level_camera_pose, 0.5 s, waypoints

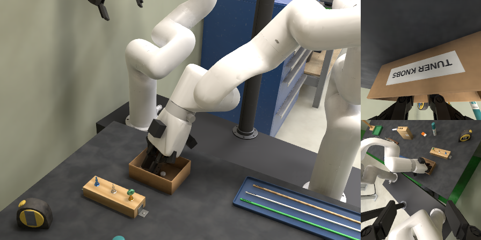R -138 371 1078, 36 77 -53, -92 39 -5, 89. L -44 707 850, -42 87 -28, 56 0 -83, 23. Camera 740, 2 55 83, 100 -4 0
R465593520536577447408539495089 L489677463458587472556500417023

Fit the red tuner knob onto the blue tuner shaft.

L489677463458587472556500417000
